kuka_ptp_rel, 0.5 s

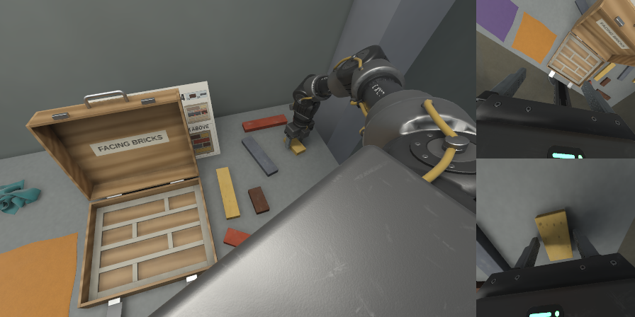R joints 68 54 -122 54 -41 16 109, 455 -616 24, -1 1 -100, -14 -99 -1, 66. L joints 139 16 -133 78 -77 51 140, 565 245 576, 0 0 -100, 0 -100 0, 110. Torso joints 930. Base. Head -37 54. Camera 108 -45 776, 46 -35 -81, -61 -80 0

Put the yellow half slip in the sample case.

R: PTP_REL {A1 -0.61, A2 -0.49, A3 0.07, A4 -0.99, A5 0.34, A6 0.44, A7 -0.09}
